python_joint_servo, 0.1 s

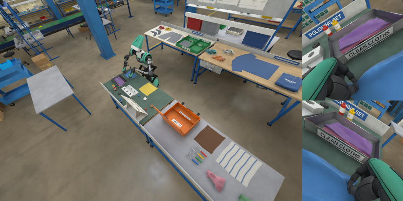R joints 39 45 -45 130 28 -81 61, 461 -92 29, 1 18 -98, 100 3 1, 0, tips 14 40 122, 18 50 123, 7 45 63, -10 42 57, -22 41 51. L joints 38 44 -41 129 30 -82 58, 467 102 32, -1 -17 -98, -100 4 1, 0, tips 16 -40 124, 17 -54 124, 6 -45 62, -10 -43 56, -22 -42 51. Torso joints 198. Base. Camera 1298 1946 1656, -35 -53 -78, -74 66 -12
right.servo_j([0.683, 0.785, -0.785, 2.266, 0.481, -1.417, 1.068])
right.gripper.move(0.000)
right.move_thumb(0.014, 0.040, 0.122)
right.move_index(0.018, 0.050, 0.123)
right.move_middle(0.007, 0.045, 0.063)
right.move_ring(-0.010, 0.042, 0.057)
right.move_little(-0.022, 0.041, 0.051)
left.servo_j([0.662, 0.776, -0.722, 2.246, 0.519, -1.429, 1.007])
left.gripper.move(0.000)
left.move_thumb(0.016, -0.040, 0.124)
left.move_index(0.017, -0.054, 0.124)
left.move_middle(0.006, -0.045, 0.062)
left.move_ring(-0.010, -0.043, 0.056)
left.move_little(-0.022, -0.042, 0.051)
torso.move(0.198)
base.move(0.000, 0.000, 0.000)

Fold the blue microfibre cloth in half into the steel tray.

right.servo_j([0.704, 0.787, -0.768, 2.283, 0.514, -1.439, 1.053])
right.move_thumb(0.016, 0.045, 0.122)
right.move_index(0.018, 0.047, 0.123)
right.move_middle(0.006, 0.044, 0.068)
right.move_ring(-0.010, 0.041, 0.061)
right.move_little(-0.021, 0.041, 0.055)
left.servo_j([0.680, 0.778, -0.707, 2.265, 0.544, -1.450, 0.995])
left.move_thumb(0.016, -0.046, 0.121)
left.move_index(0.018, -0.048, 0.122)
left.move_ring(-0.010, -0.043, 0.055)
